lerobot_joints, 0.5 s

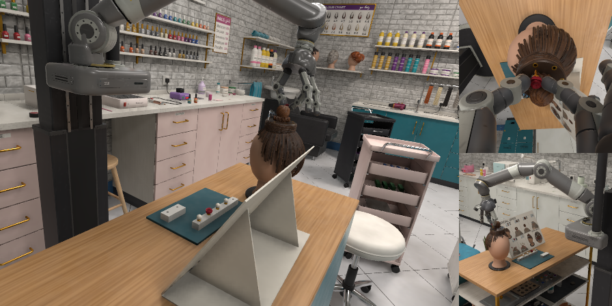R joints -39 49 -8 62 -30 93 17, 625 339 345, -4 -21 -98, 98 -19 0, 14, tips 0 -19 176, 30 96 176, 0 18 177, -30 94 176. Torso joints 870. Base. Camera 963 -597 454, -48 82 -30, 84 53 11
{"j1.pos": -38.7, "j2.pos": 49.2, "j3.pos": -8.2, "j4.pos": 61.9, "j5.pos": -30.2, "j6.pos": 92.8, "j7.pos": 16.7, "grip.pos": 9, "thumb_x.pos": 0.0, "thumb_y.pos": -19.4, "thumb_z.pos": 175.7, "index_x.pos": 30.3, "index_y.pos": 96.1, "index_z.pos": 176.1, "middle_x.pos": 0.0, "middle_y.pos": 18.3, "middle_z.pos": 177.4, "ring_x.pos": -30.3, "ring_y.pos": 94.1, "ring_z.pos": 176.3, "t1.pos": 869.5, "forward.pos": 0.0, "left.pos": 0.0, "turn_left.pos": 0.0}

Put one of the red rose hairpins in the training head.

{"j1.pos": -38.7, "j2.pos": 50.1, "j3.pos": -7.9, "j4.pos": 63.5, "j5.pos": -28.9, "j6.pos": 89.4, "j7.pos": 18.6, "grip.pos": 0, "thumb_x.pos": 0.0, "thumb_y.pos": -12.8, "thumb_z.pos": 173.4, "index_x.pos": 30.3, "index_y.pos": 96.0, "index_z.pos": 176.2, "middle_x.pos": 0.0, "middle_y.pos": 8.1, "middle_z.pos": 173.5, "ring_x.pos": -30.3, "ring_y.pos": 94.0, "ring_z.pos": 176.4, "t1.pos": 869.5, "forward.pos": 0.1, "left.pos": 0.0, "turn_left.pos": 0.0}
